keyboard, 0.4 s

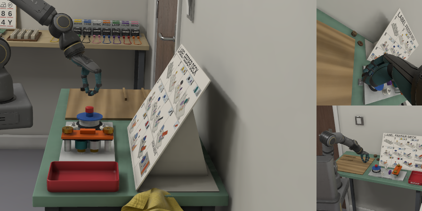R -186 445 1568, 0 100 0, 87 0 -49, 9, tips 12 27 104, 20 47 106, 5 51 105. Base. Camera 541, 1 29 96, 100 -5 0

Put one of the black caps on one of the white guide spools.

> a14 r4 s90 x9
